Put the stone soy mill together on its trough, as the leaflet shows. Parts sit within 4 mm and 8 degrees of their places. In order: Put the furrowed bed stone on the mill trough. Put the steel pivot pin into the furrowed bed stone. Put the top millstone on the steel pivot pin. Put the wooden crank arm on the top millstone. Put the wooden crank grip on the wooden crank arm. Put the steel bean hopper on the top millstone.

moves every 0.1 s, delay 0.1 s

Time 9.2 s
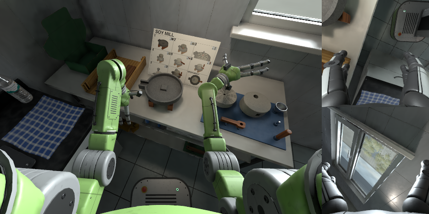C558 R599612390573480565449548572126t518399627i518602629m482602629r482397629e551629272 L459650342500600501502501400126t518574647i518426647m482426647r482574647e453612268

R484499527484478478500
R488503520484479479500
R491507514484480480500
R492511508484480481500
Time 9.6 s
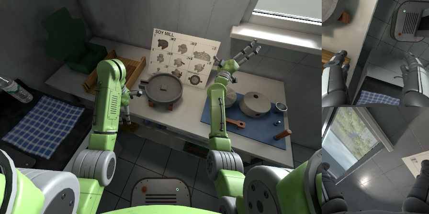C558 R591612403543480588453578541126t518399627i518602629m482602629r482397629e554628272 L459650342500600501502501400126t518574647i518426647m482426647r482574647e453612268

R492514504483481480500
R492518501482482478500e509492499
R491522500481482476500e509500502
R492529500479482474500
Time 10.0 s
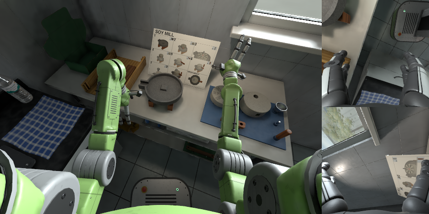C558 R587617407514493599473596511126t518399627i518602629m482602629r482397629e557622270 L459650342500600501502501400126t518574647i518426647m482426647r482574647e453612269

R492529500479481470500
R494533498479480467500
R497534496479480466500
R501533494479479465500
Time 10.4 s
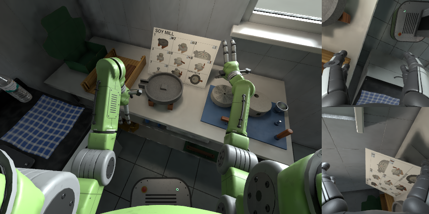C558 R583630407492522597516597480126t518399627i518602629m482602629r482397629e561620274 L458649342500600501502501400126t518574647i518426647m482426647r482574647e453611269

R504531491479478465500e511483520
R508528487479477466500e511481520
R512524484480477468500
R514521482480478471500
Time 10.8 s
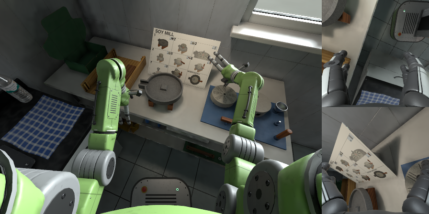C558 R584646403483555582567567469126t518399627i518602629m482602629r482397629e565615281 L458650342500600501502501400126t518574647i518426647m482426647r482574647e453612268

R516516480481479474500
R517511479482480477500
R517508479483482480500
R516504480485484484500
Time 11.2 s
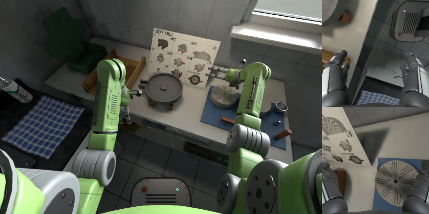C558 R591654395487580559594528482126t518399627i518602629m482602629r482397629e568610287 L458650342500600501502501400126t518574647i518426647m482426647r482574647e453612268

R514502482487486487500
R513500484489488489500
R510499486491491491500
R508498489493493493500
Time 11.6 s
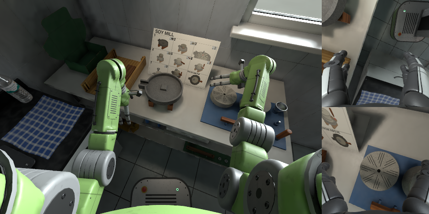C558 R598656387494591541600507499126t518399627i518602629m482602629r482397629e570606291 L458650342500600501502501400126t518574647i518426647m482426647r482574647e453612268

R505498492495495496500
hold
hold
hold
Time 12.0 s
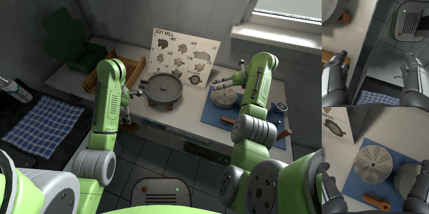C558 R601656384498594534600500506126t518399627i518602629m482602629r482397629e571604292 L458650342500600501502501400126t518574647i518426647m482426647r482574647e453612268

hold
hold
R499498498
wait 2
R499499499
hold
R499500499
R498509499
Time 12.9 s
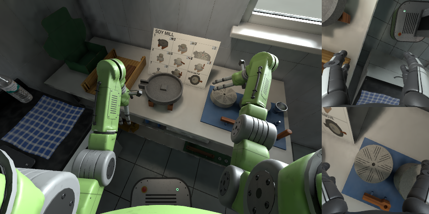C558 R600656383498594534600500506126t518399627i518602629m482602629r482397629e571604292 L458650342500600501502501400126t518574647i518426647m482426647r482574647e453612268

R496519499499500499500t500502502i500497502m500497502r500503502
R495530500t500508506i500491505m500491505r500509505
R495537502t500503502i500497502m500497502r500503502
R496537502t500510506i500485509m500485509r500515509
